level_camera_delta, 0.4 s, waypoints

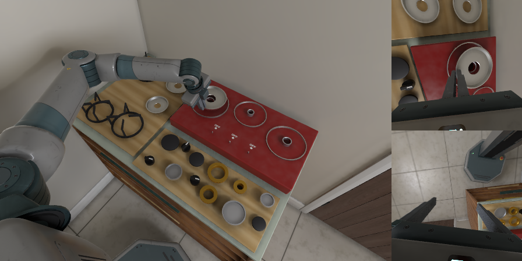R 267 531 -159, 0 100 0, -64 0 77, 128. L 31 711 608, 18 95 26, 55 -32 77, 5. Base. Camera 827, 0 83 56, 100 0 0

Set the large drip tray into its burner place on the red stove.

R500500499 L498509500500500500495 B500500500
